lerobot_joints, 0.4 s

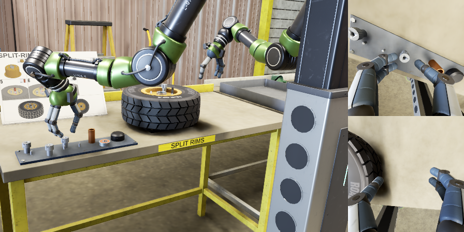R joints 6 22 90 44 -107 84, 623 -196 188, 22 4 -98, 17 -99 0, 99, tips 0 -58 146, 12 58 147, -12 57 147. L joints 44 20 72 38 -108 72, 473 507 67, 0 -1 -100, 32 -95 1, 36, tips 0 27 145, 12 -26 146, -12 -25 146. Torso joints 768. Base. Camera -568 777 436, 80 -53 -29, -54 -84 5
{"right_j1.pos": 6.2, "right_j2.pos": 21.7, "right_j3.pos": 89.9, "right_j4.pos": 43.9, "right_j5.pos": -106.7, "right_j6.pos": 84.3, "right_grip.pos": 78, "right_thumb_x.pos": 0.0, "right_thumb_y.pos": -58.3, "right_thumb_z.pos": 145.5, "right_index_x.pos": 11.5, "right_index_y.pos": 58.0, "right_index_z.pos": 146.7, "right_middle_x.pos": -11.5, "right_middle_y.pos": 57.1, "right_middle_z.pos": 146.7, "left_j1.pos": 44.0, "left_j2.pos": 20.4, "left_j3.pos": 72.4, "left_j4.pos": 38.3, "left_j5.pos": -108.3, "left_j6.pos": 72.2, "left_grip.pos": 28, "left_thumb_x.pos": 0.0, "left_thumb_y.pos": 27.1, "left_thumb_z.pos": 145.5, "left_index_x.pos": 11.5, "left_index_y.pos": -26.0, "left_index_z.pos": 146.3, "left_middle_x.pos": -11.5, "left_middle_y.pos": -25.2, "left_middle_z.pos": 146.0, "t1.pos": 767.9, "forward.pos": 0.0, "left.pos": 0.0, "turn_left.pos": 0.0}

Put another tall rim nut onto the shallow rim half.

{"right_j1.pos": 6.2, "right_j2.pos": 21.7, "right_j3.pos": 89.9, "right_j4.pos": 43.9, "right_j5.pos": -106.7, "right_j6.pos": 84.3, "right_grip.pos": 78, "right_thumb_x.pos": 0.0, "right_thumb_y.pos": -58.5, "right_thumb_z.pos": 145.5, "right_index_x.pos": 11.5, "right_index_y.pos": 57.7, "right_index_z.pos": 146.7, "right_middle_x.pos": -11.5, "right_middle_y.pos": 57.4, "right_middle_z.pos": 147.1, "left_j1.pos": 44.4, "left_j2.pos": 20.7, "left_j3.pos": 71.4, "left_j4.pos": 37.8, "left_j5.pos": -107.6, "left_j6.pos": 71.4, "left_grip.pos": 28, "left_thumb_x.pos": 0.0, "left_thumb_y.pos": 27.9, "left_thumb_z.pos": 145.5, "left_index_x.pos": 11.5, "left_index_y.pos": -25.2, "left_index_z.pos": 146.2, "left_middle_x.pos": -11.5, "left_middle_y.pos": -25.3, "left_middle_z.pos": 146.0, "t1.pos": 767.9, "forward.pos": 0.0, "left.pos": 0.1, "turn_left.pos": 0.0}
